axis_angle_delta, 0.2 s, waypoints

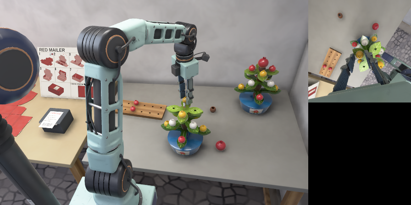R 460 -170 256, 1 -1 -100, -77 -64 0, 38. Base. Camera -312 -261 890, 73 22 -64, 20 -97 -10

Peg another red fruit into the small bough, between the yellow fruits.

position: 0.4 0.3 3.5
base: 0.0 0.0 0.0
